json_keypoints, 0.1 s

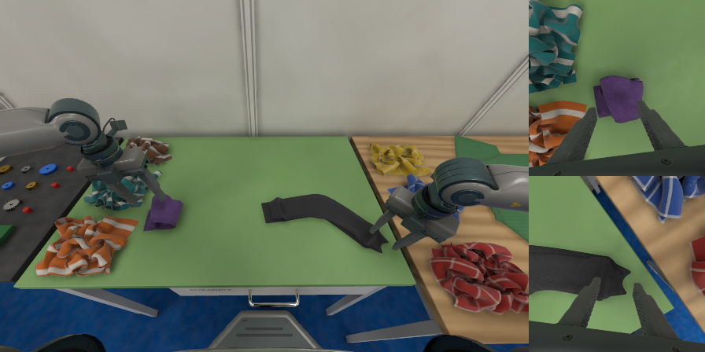R 374 -344 844, 5 6 -100, -70 -71 -8, 56. L 464 341 906, 2 -8 -100, 14 -99 8, 70. Base. Head 0 48. Camera 133 0 1373, 67 0 -74, 0 -100 0
{"right": {"points": [368.2, -350.5, 963.4, 400.9, -316.8, 846.6, 347.8, -370.9, 840.9]}, "left": {"points": [461.8, 351.0, 1025.3, 470.1, 297.1, 909.4, 457.1, 385.8, 902.1]}, "base": [0.0, 0.0, 0.000], "head": [0.001, 0.838]}

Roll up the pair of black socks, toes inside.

{"right": {"points": [368.1, -349.6, 959.6, 400.8, -315.8, 842.9, 347.7, -370.0, 837.1]}, "left": {"points": [461.6, 350.9, 1025.3, 469.9, 297.0, 909.3, 456.9, 385.7, 902.0]}}
